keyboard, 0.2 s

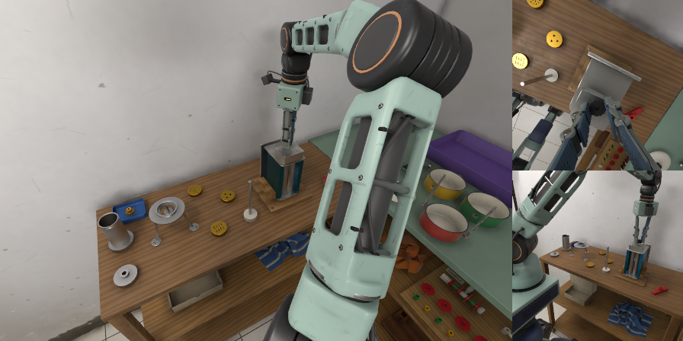R 96 432 629, 0 100 1, 36 -1 93, 25. Base. Camera 669, 0 66 75, 100 0 0

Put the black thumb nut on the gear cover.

> d1 e7 x4
